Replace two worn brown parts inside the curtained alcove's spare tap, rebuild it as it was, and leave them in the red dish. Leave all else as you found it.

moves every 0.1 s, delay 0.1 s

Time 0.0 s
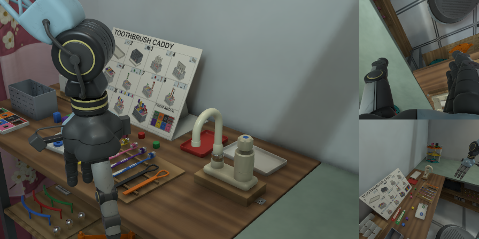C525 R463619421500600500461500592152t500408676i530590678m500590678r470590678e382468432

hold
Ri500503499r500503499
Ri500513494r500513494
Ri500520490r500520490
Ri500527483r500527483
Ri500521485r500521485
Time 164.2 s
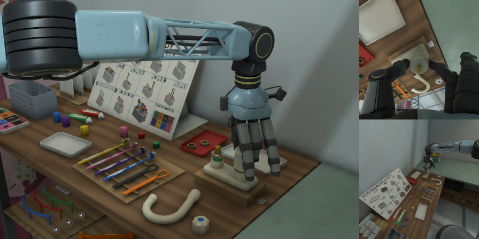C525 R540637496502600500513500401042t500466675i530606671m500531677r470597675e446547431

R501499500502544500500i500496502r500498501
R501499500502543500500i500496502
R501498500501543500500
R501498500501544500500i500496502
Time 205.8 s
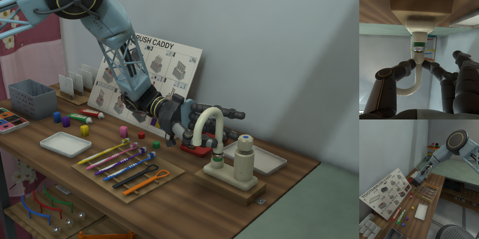C525 R523637511575518436565499576012t500480675i530590678m500516677r470604672e446534488

Rt500513495i500502500m500479491r500496502
Ri500503499
R500502499i500502499r500496502
R500508499
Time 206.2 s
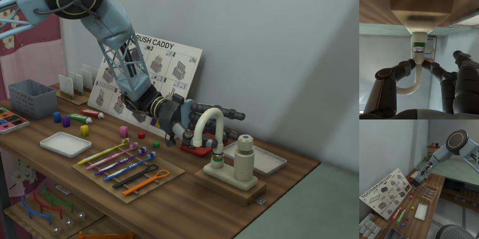C525 R523637511575518436565499576013t500480675i530592677m500516677r470600674e446534488

R500512500
R501515500t500515494i500501499m500477489r500498501
R501516499t500518492m500472486
R501515499t500522490m500468483
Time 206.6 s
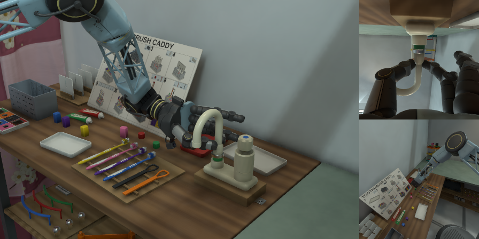C525 R523639511575516436565498576013t500480675i530594676m500516677r470598676e446536489

R501515499t500525489i500501500m500464480
Rt500527487m500460476
Rt500530485m500456473
R501512499
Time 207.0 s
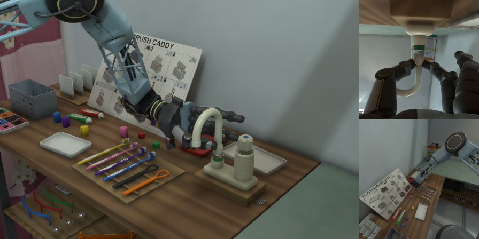C525 R523639511575516436565498576012t500480675i530595676m500516677r470597676e446536489

R501508499
R501504499
R501500499
R501498499
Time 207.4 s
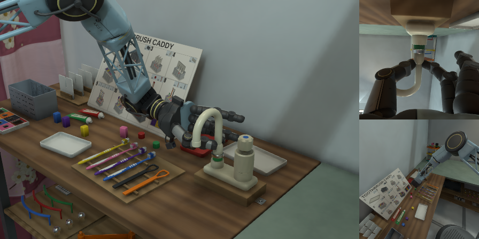C525 R523638511575517436565499576012t500480675i530595676m500516677r470597676e446535489

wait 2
R501500499t500516494m500476489
Rt500499500m500499500
R501501499m500501500
hold
Rt500500499
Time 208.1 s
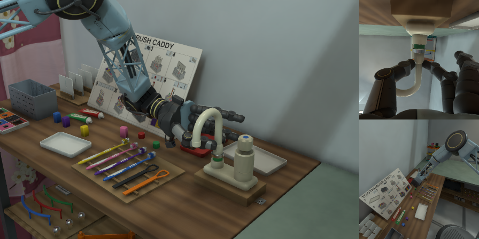C525 R523638511575518436565499576016t500478675i530595676m500518677r470597676e446535489

Rt500499500m500500499
Rt500495500i500502499m500504500r500502499
Rt500490501i500515492m500511501r500514492
Rt500484501i500517491m500516501r500520487
Ri500516490m500514501r500519487
Rt500492500i500515489m500508500r500513490
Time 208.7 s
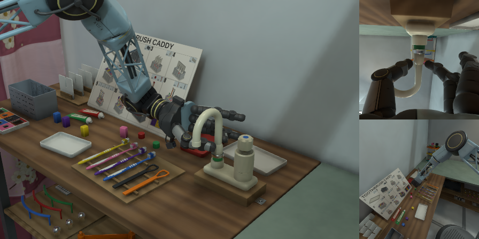C525 R523639511575518436565499576040t500467676i530609669m500530678r470612667e446535489

Rt500497500i500513490r500509493
R498499502m500502500
R491498507t500496500i500505496m500505500r500503497e500501502
R484495513t500493500m500508500e499499505
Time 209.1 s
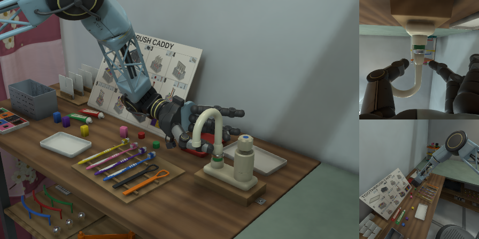C525 R523638512575518436565499576050t500462676i530623658m500536678r470624658e446535489

R480492517t500490500m500510500r500501499
R480485518t500490500m500509500r500505496
R479474518t500493500r500505496e485474518
R479463518r500502498e479464520
